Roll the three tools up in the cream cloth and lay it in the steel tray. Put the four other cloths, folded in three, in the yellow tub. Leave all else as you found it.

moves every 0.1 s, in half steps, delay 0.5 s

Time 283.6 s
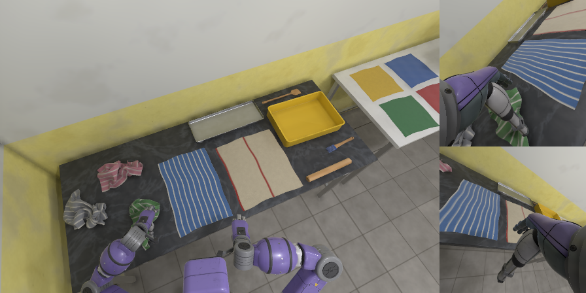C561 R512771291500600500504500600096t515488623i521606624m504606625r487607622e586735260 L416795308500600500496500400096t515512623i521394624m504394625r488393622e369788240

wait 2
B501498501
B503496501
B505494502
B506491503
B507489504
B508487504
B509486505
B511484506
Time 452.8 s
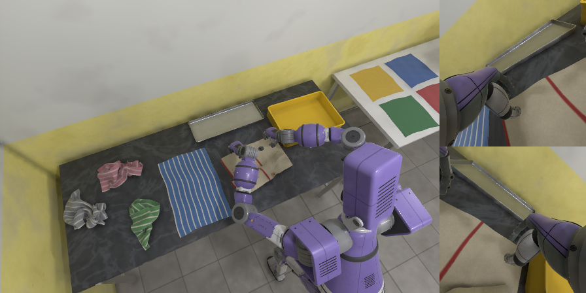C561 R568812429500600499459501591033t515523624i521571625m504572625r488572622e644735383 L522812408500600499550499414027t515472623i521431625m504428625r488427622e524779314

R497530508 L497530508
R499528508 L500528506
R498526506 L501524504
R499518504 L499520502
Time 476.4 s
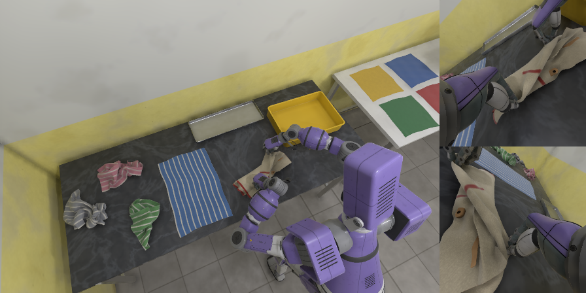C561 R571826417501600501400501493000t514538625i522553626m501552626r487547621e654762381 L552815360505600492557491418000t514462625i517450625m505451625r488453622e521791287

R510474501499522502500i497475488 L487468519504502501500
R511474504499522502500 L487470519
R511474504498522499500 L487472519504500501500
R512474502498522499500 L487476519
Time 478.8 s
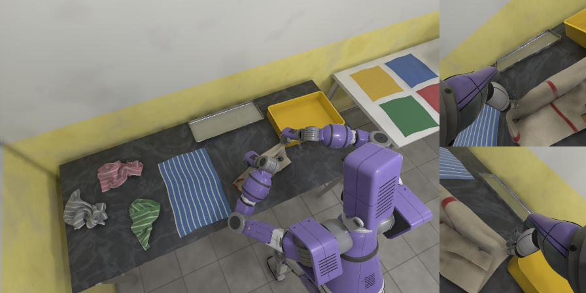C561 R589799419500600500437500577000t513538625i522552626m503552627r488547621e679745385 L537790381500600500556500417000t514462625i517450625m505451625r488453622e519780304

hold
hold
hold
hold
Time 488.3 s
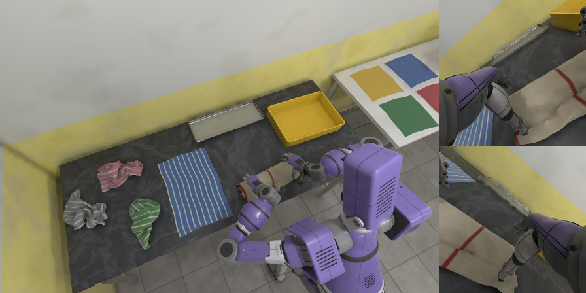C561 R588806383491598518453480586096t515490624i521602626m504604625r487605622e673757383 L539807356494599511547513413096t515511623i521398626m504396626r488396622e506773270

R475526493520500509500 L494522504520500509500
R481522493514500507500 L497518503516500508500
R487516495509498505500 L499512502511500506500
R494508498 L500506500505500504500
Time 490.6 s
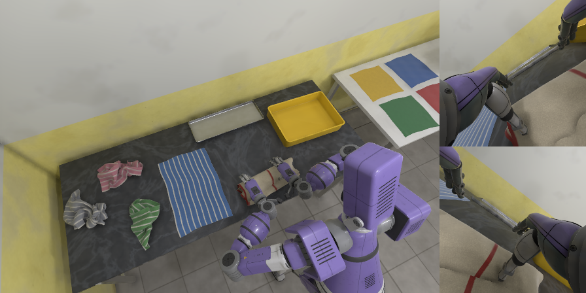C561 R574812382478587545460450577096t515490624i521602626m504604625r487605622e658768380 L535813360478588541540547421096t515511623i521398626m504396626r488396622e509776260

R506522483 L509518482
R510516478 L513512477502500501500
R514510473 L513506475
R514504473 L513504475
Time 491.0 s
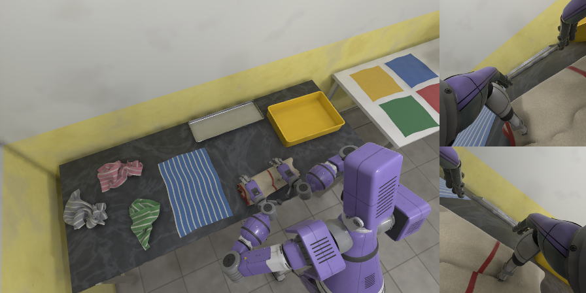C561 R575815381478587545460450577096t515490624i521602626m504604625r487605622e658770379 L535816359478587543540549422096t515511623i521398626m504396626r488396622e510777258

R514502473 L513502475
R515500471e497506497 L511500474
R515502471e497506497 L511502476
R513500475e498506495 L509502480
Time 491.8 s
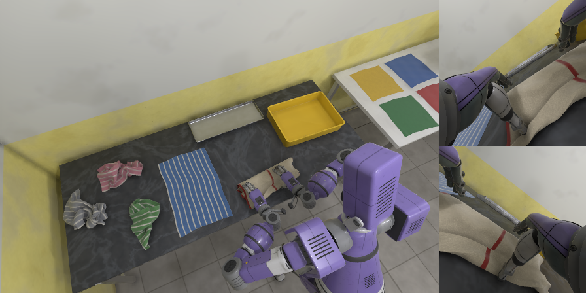C561 R580819370477587545460450577096t515490624i521602626m504604625r487605622e658774376 L540819349477586545540550423096t515511623i521398626m504396626r488396622e511776252

Lt501500500
R500500500
hold
hold
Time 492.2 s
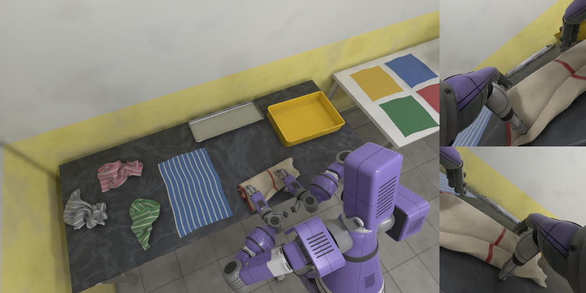C561 R581819367477587545460450577096t515490624i521602626m504604625r487605622e657776375 L541819346477586545540550423096t515511623i521398626m504396626r488396622e511776251

hold
hold
hold
hold
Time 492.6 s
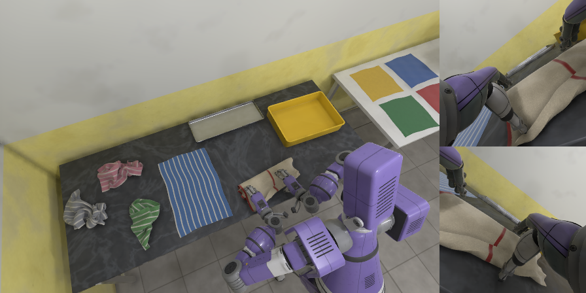C561 R582819366478587545460450577096t515490624i521602626m504604625r487605622e657776375 L542819346477587545540550423096t515510624i521398626m504396626r488396622e511776250

hold
hold
hold
hold
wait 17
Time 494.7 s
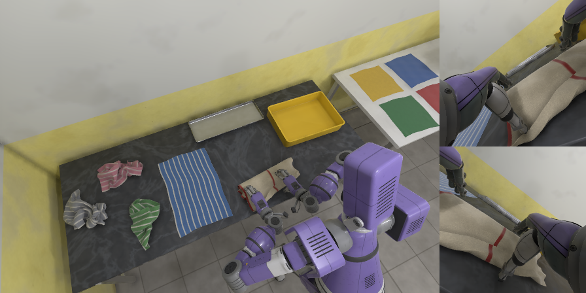C561 R582819366478587545460450577096t515490624i521602626m504604625r487605622e657776375 L542819346477587545540550423096t515510624i521398626m504396626r488396622e511776251

hold
hold
hold
hold
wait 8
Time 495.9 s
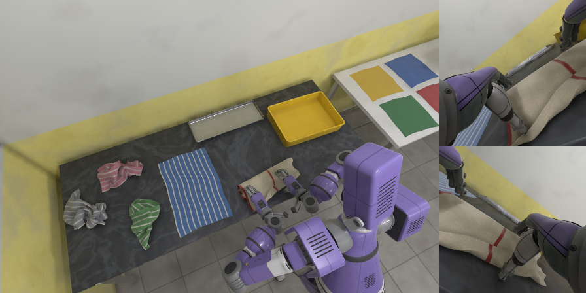C561 R582819366478587545460450577096t515490624i521602626m504604625r487605622e657776375 L542819346477587545540550423096t515510624i521398626m504396626r488396622e511776251

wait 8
R507498505 L506500502
R516494510498500499500 L513500507
R524490515496500499500 L520500509
R531486520496500499500 L523500513
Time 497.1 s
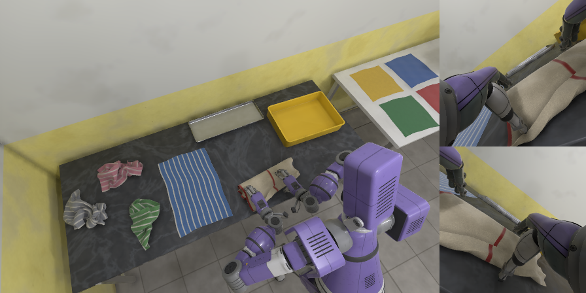C561 R582819366478587545460450577096t515490624i521602626m504604625r487605622e657776375 L542819346477587545540550423096t515510624i521398626m504396626r488396622e511776251

R537486522496500499500e543474515 L529500515e516532521
R538486524496500499500e546470514 L533500516t499500500
R540488525496500499500e551472512 L532500518t499501500
R540490525494500498500e554474509 L534500518
R540492525494500498500e554474504 L536500519
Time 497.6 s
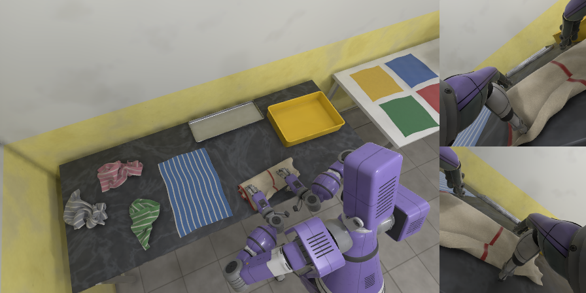C561 R585818368478588543460452578096t515490624i521602626m504604625r487605622e664774377 L545819347477587545540550423096t515510624i521398626m504396626r488396622e514780252

R541492527e557472501 L538500520
R541494527497500497500 L538500520t501501500
R539494527495500496500 L537500522
R539494529 L537500522
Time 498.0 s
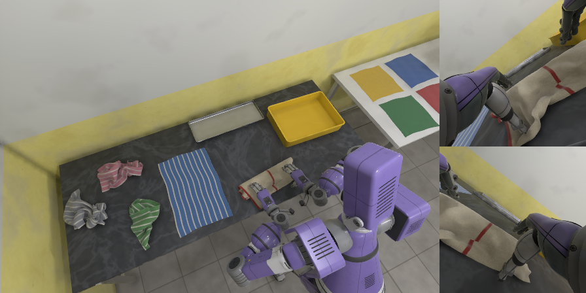C561 R594815373479589540459454579096t515490624i521602626m504604625r487605622e674768380 L551819351477586545540550423096t514510624i521398626m504396626r488396622e518788257

R540496529496500499500 L539500522t502501500
R539496529494500498500e553468489 L539500522t501500500
R539496529494500498500e551464488 L541500523
R539498529496500499500 L541500523
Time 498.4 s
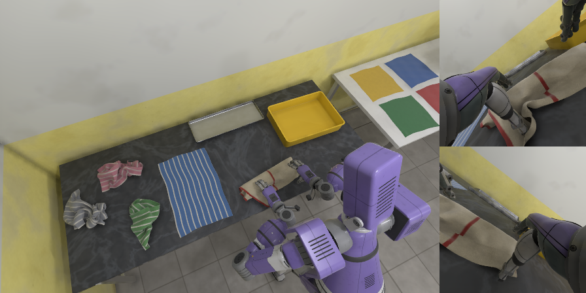C561 R603813379480591537459458581096t515490624i521602626m504604625r487605622e686762379 L559819355477586545540550423096t514510624i521398626m504396626r488396622e525796263

R541500527497500497500 L540500525e533520537
R543502528 L540500525
R541502527498500499500 L540500525
R540500525498500499500 L543500524
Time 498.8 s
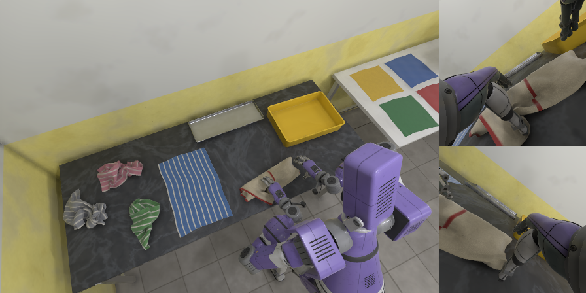C561 R611812385482592534458461582096t515490624i521602626m504604625r487605622e698755377 L568819360477586545540550423096t516511624i521398626m504396626r488396622e534803269

R542500526496500499500 L543500524
R542502526 L542500526
R540502525498500499500 L540500525e535508534
R542502526498500499500 L542500526e534506536
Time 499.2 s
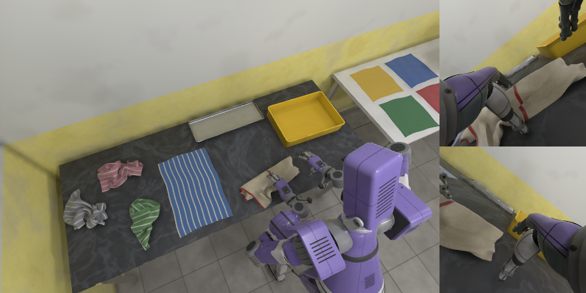C561 R620813390483593532457464583096t515490624i521602626m504604625r487605622e709751371 L576819365477586545540550423096t516511623i521398626m504396626r488396622e542807277

R540502525496502499500 L540500525
R540500525 L540500525
R539500527498500499500 L540500525
R538502524499500497500 L538500524
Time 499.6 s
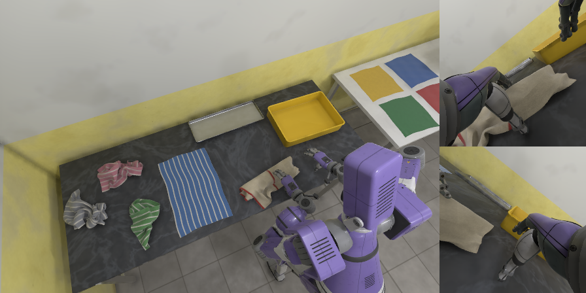C561 R629813396484594530457465583096t515490624i521602626m504604625r487605622e719747364 L585819370477587545540550423096t516511623i521398626m504396626r488396622e551810284

R531502520499500497500 L531500522
R524500517498500499500 L524500517
R517500512 L516500510
R509500505 L509500505
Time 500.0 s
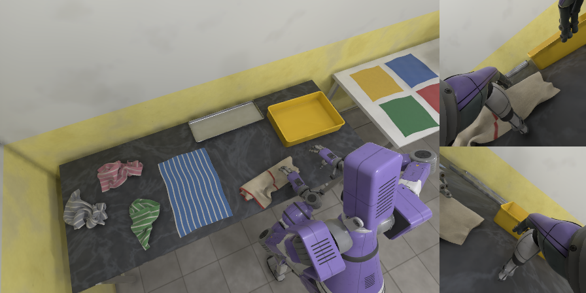C561 R637813401485595529457467584096t515490624i521602626m504604625r487605622e725745358 L594819375477586545540550423096t516511623i521398626m504396626r488396622e559811290

hold
hold
hold
hold
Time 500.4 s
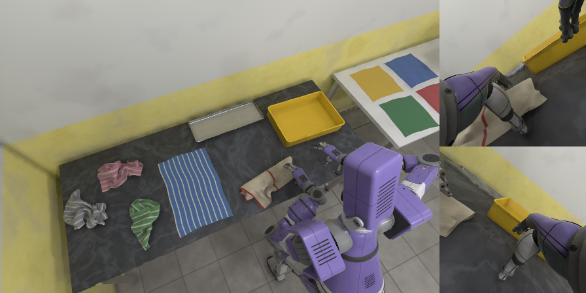C561 R644813405485595527457469585096t515490624i521602626m504604625r487605622e728743354 L600819380477586545540550423096t516511623i521398626m504396626r488396622e565811293

hold
R501502498
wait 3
R489496496506498502500 L487490493e487498502
R478494490511496504500e492502512 L473480486498498499500e478496496
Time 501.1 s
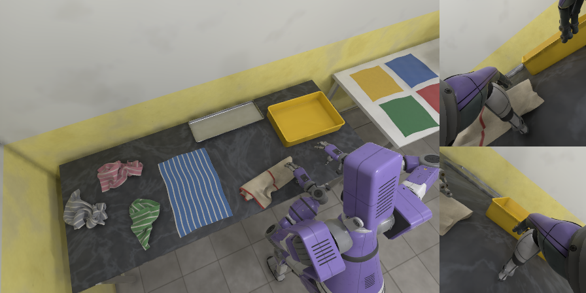C561 R644813405485595528457469585096t515490624i521602626m504604625r487605622e728743354 L601819380477586545540550423096t516511623i521398626m504396626r488396622e565811293

R465490485516494508500e484506520 L457474476497496501500e472498490
R453488483521494512500 L445470470499494502500e464498481
R441494481519496511500 L434476464500494500500e452496468
R430498481514496507500 L425484460e441490458
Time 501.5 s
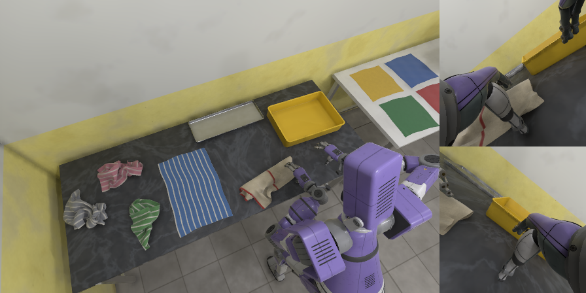C561 R644813405485595529457467584096t515490624i521602626m504604625r487605622e728744354 L600819379477586545540550423096t516511623i521398626m504396626r488396622e564811293

R423500483507498505500 L420492457500498500500e432486448
R420500486 L416494455e425480441
R419500488 L416494455e425472437
R419500488 L418496456e424462434
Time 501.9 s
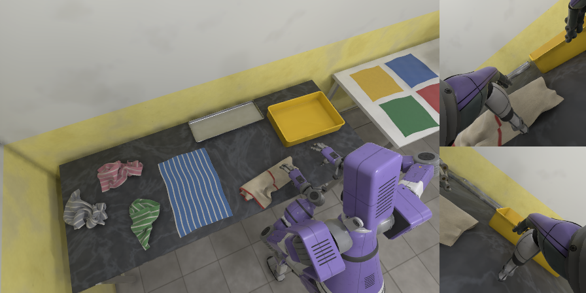C561 R634811402477589541457453577096t515490624i521602626m504604625r487605622e723746360 L589813373476587543542550424096t516511623i521398626m504396626r488396622e556811289

R421500489 L418498456e422452432
R424502488 L420500457e425442431
R435514485 L431514462e438442435
R447524487 L443526469e454448445
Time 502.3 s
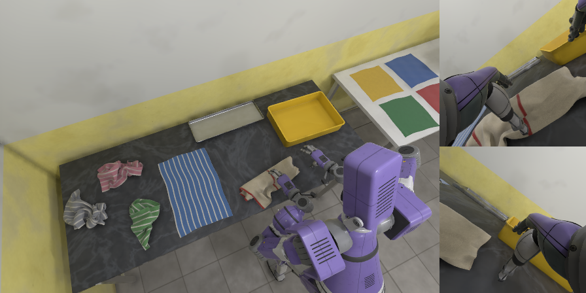C561 R617811399475587543457450575096t515490624i521602626m504604625r487605622e708752372 L571811364475587543543550425096t516511623i521398626m504396626r488396622e539806277

R465528490 L461532480e472464460
R479524493 L474526489e485478476
R491514497 L489516494e495490490
hold
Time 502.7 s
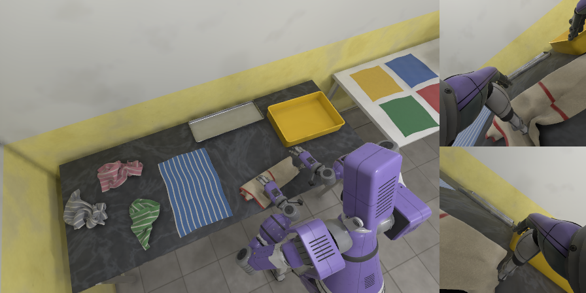C561 R601812397475587543457450575096t515490624i521602626m504604625r487605622e692756379 L554812355475587543543550425096t516511623i521398626m504396626r488396622e524795263

hold
R502500501t501499500
hold
Rt501499500
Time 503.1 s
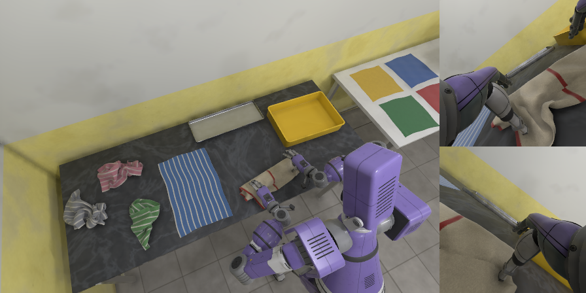C561 R596817395475587543457450575096t514490624i521602626m504604625r487605622e685760380 L548817352475587543543550425096t516511623i521398626m504396626r488396622e519789257

hold
hold
R500504500t501500500 L500504500
R500508500 L500510500
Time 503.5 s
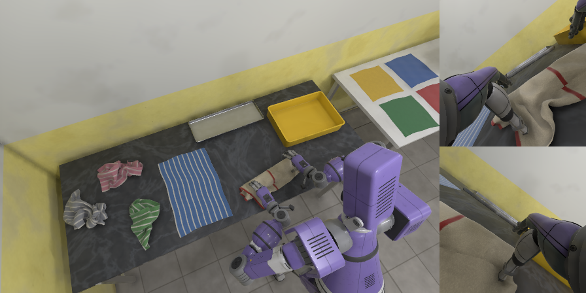C561 R596817395475587543457450575096t515490624i521602626m504604625r487605622e685760380 L548817352475587543543550425096t516511623i521398626m504396626r488396622e519789257

R500510500 L500512500
R500508500 L500512500
L500510500
R500502500 L499506502
Rt500498499 L497506501
Rt500497499 L497504501
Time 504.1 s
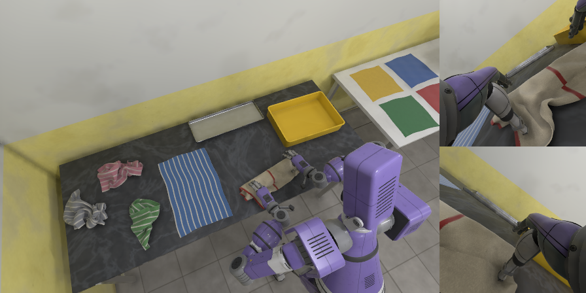C561 R596818395475587543457450575096t515490624i521602626m504604625r487605622e685761380 L548819352475587543543550425096t516511623i521398626m504396626r488396622e520790256

hold
hold
hold
Lt499500500
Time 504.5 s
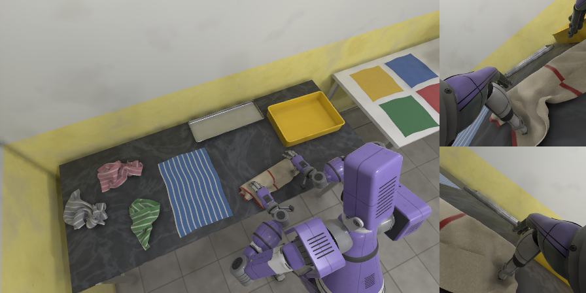C561 R596818395475587543457451575096t515491624i521602626m504604625r487605622e685761380 L549820352476587543543549424096t515510624i521398626m504396626r488396622e520790256

R501502498 L498504499
R505502493 L495504496
R507502487t501497499 L491504490
R511502483 L488502487
R514502479 L486502485t499502499
R515500476t500499499 L485504484
R516500474t500501501 L485504482
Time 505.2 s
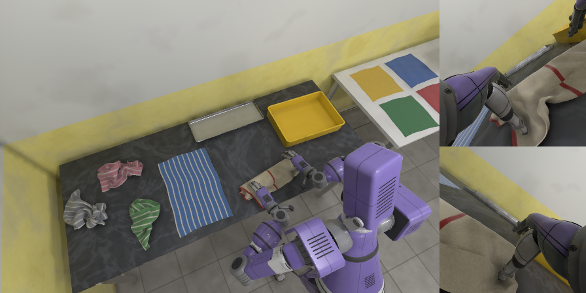C561 R596818395475587543457451575096t515490624i521602625m504604625r487605622e685761380 L548820352476587543543549424096t515510624i521398626m504396626r488396622e520789256

R516502474t499502501 L483504481t499503499
R515504476 L483502481
R515504476 L485502482t499504498
R516502474 L485504482
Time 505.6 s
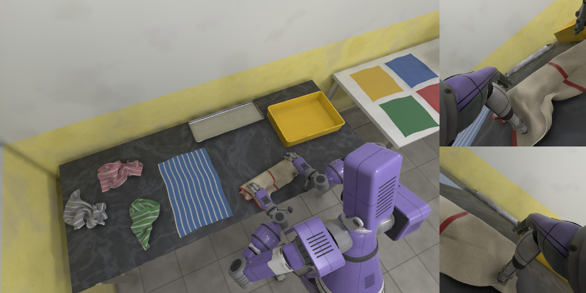C561 R598818391475587543457450575096t516487623i521602625m504604625r487605622e687763379 L546820349476587543543549424096t515509624i521398626m504396626r488396622e517786253

R516504474 L483504481
R514504478 L485504482t498501499
R512504479 L486502485t498500500
R511504483 L488502487t498498500
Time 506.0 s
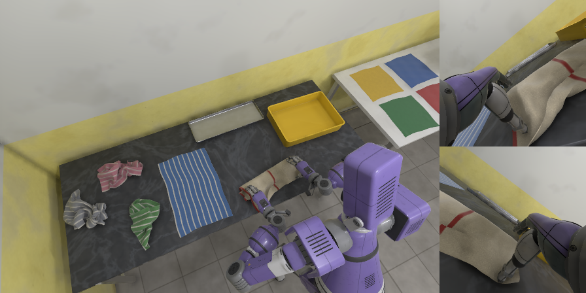C561 R602819385475587543457450575096t515489623i521602625m504604625r487605622e689765377 L543820346476587543543549424096t515510624i521398625m504396626r488396622e515781249

R509504486 L491502490t499497501
R505504491
Rt500497499 L498502499
L498502499
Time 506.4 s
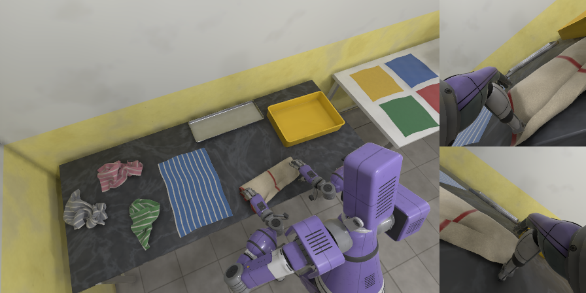C561 R605819380475587543457450575096t515489624i521602625m504604625r487605622e691767375 L540820342476587543543549424096t516509623i521398625m504396626r488396622e512775247

Rt500496499
Rt501495498
Rt501494498
hold
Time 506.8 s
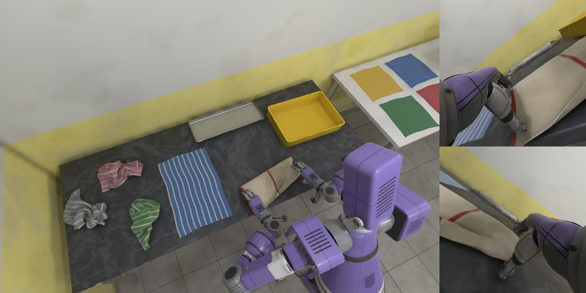C561 R606820378475587543457450575096t515492624i521602625m504604625r487605622e692768375 L539820341475587543543550425093t516505624i521398625m504396626r488396622e512773246

hold
hold
hold
Rt500496499
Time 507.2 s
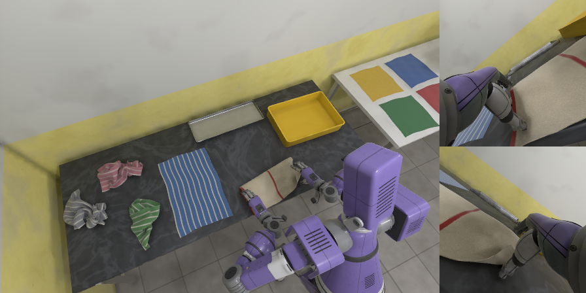C561 R606820377475587543457450575096t515491624i521602625m504604625r487605622e692768375 L538820340475587543543549424092t516504624i521398625m504396626r488396622e511773246

hold
hold
hold
hold
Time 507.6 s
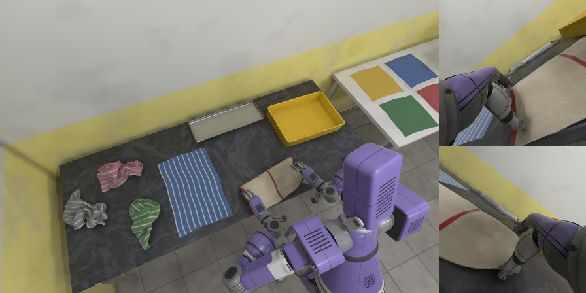C561 R606820378475587543457451575096t515490623i521602625m504604625r487605622e692768375 L538820340475587543543549424092t516504624i521398625m504396626r488396622e511773246

hold
hold
hold
hold
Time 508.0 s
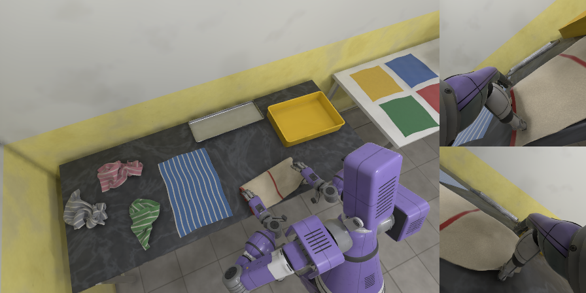C561 R606820377475587543457451575096t515489623i521602625m504604625r487605622e692768375 L538820340475587543543550425092t516504624i521398625m504396626r488396622e511773246

hold
hold
hold
Rt501497499
hold
hold
hold
hold
Lt499502499
Rt501498499
hold
Lt500501500
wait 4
Lt499502500
